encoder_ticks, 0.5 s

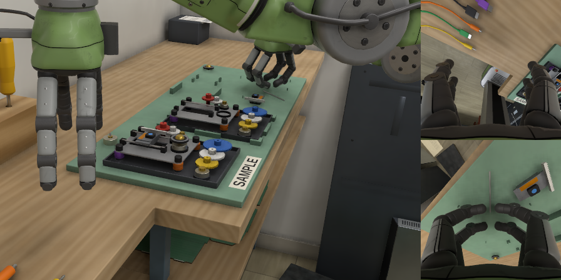R joints 15 -15 26 108 121 143 51, 407 -297 31, 11 -7 -99, 55 83 0, 12, tips 18 -14 131, 18 14 131, -18 14 131, -18 -14 131. L joints 30 -18 85 48 115 155 -155, 434 403 143, 0 0 -100, 51 -86 0, 126, tips 18 74 147, 18 -74 147, -18 -74 147, -18 74 147. Torso joints 744. Base. Camera 121 814 374, 32 -86 -40, -92 -38 6
2224,1875,2340,3271,3430,3676,2626,12,18,-14,131,18,14,131,-18,14,131,-18,-14,131,2393,1845,3013,2596,3351,3806,283,126,18,74,147,18,-74,147,-18,-74,147,-18,74,147,744,0,0,2048

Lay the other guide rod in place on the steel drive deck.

2225,1880,2310,3279,3458,3633,2669,12,18,-14,131,18,13,131,-18,14,131,-18,-14,131,2392,1845,3014,2596,3350,3806,283,126,18,74,147,18,-74,147,-18,-74,147,-18,74,147,744,0,0,2048
